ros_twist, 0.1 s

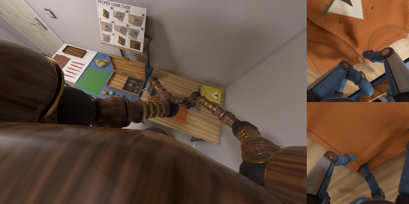R 560 -218 30, 0 0 -100, 100 -2 0, 28, tips 0 -24 179, 146 0 157, 0 24 179, -145 0 159. L 571 175 55, 0 0 -100, -100 2 0, 40, tips 0 30 179, -26 0 114, 0 -30 179, -140 0 161. Base. Head 18 69. Camera 91 15 1127, 34 12 -93, 31 -95 0

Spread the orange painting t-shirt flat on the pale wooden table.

right_twist: {linear: {x: 0.000, y: 0.000, z: 0.000}, angular: {x: 0.00, y: 0.00, z: 0.00}}
right_gripper: {position: 0.028}
right_thumb: {thumb_x: 0.000, thumb_y: 0.000, thumb_z: 0.000}
right_index: {index_x: 0.000, index_y: 0.000, index_z: 0.000}
right_middle: {middle_x: 0.000, middle_y: 0.000, middle_z: 0.000}
right_ring: {ring_x: 0.000, ring_y: 0.000, ring_z: 0.000}
left_twist: {linear: {x: 0.003, y: 0.005, z: -0.013}, angular: {x: 0.00, y: 0.00, z: 0.00}}
left_gripper: {position: 0.040}
left_thumb: {thumb_x: 0.000, thumb_y: 0.000, thumb_z: 0.000}
left_index: {index_x: 0.000, index_y: 0.000, index_z: 0.000}
left_middle: {middle_x: 0.000, middle_y: 0.000, middle_z: 0.000}
left_ring: {ring_x: 0.000, ring_y: 0.000, ring_z: 0.000}
cmd_vel: {linear: {x: 0.000, y: 0.000}, angular: {z: 0.00}}
head: {pan: 0.00, tilt: 0.00}
